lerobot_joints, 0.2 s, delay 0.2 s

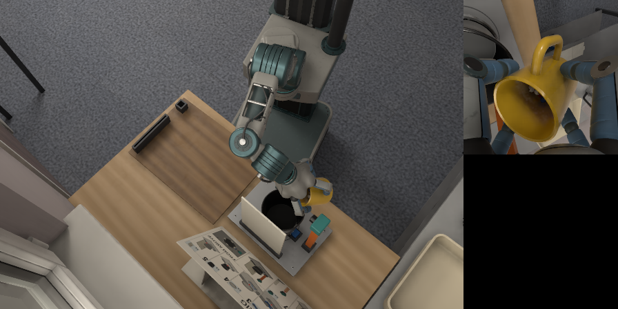R joints -28 21 29 82 -70 63 -32, 527 306 225, -23 40 -88, -20 87 45, 79, tips 0 -50 156, 47 0 157, 0 48 157, -51 0 157. Torso joints 588. Base. Camera 967 345 1405, -34 -23 -91, -46 89 -5
{"j1.pos": -28.4, "j2.pos": 20.8, "j3.pos": 29.4, "j4.pos": 82.1, "j5.pos": -69.8, "j6.pos": 62.6, "j7.pos": -32.3, "grip.pos": 49, "thumb_x.pos": 0.0, "thumb_y.pos": -50.1, "thumb_z.pos": 156.2, "index_x.pos": 46.5, "index_y.pos": 0.0, "index_z.pos": 157.0, "middle_x.pos": 0.0, "middle_y.pos": 48.2, "middle_z.pos": 156.9, "ring_x.pos": -50.9, "ring_y.pos": 0.0, "ring_z.pos": 156.5, "t1.pos": 587.7, "forward.pos": 0.0, "left.pos": 0.0, "turn_left.pos": 0.0}

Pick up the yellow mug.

{"j1.pos": -20.5, "j2.pos": 15.1, "j3.pos": 34.9, "j4.pos": 78.6, "j5.pos": -78.6, "j6.pos": 54.7, "j7.pos": -14.5, "grip.pos": 40, "thumb_x.pos": 0.0, "thumb_y.pos": -27.3, "thumb_z.pos": 150.7, "index_x.pos": 10.5, "index_y.pos": -3.0, "index_z.pos": 143.0, "middle_x.pos": 3.0, "middle_y.pos": 14.2, "middle_z.pos": 143.9, "ring_x.pos": -15.9, "ring_y.pos": -3.0, "ring_z.pos": 145.5, "t1.pos": 587.9, "forward.pos": 0.2, "left.pos": 0.0, "turn_left.pos": 0.0}
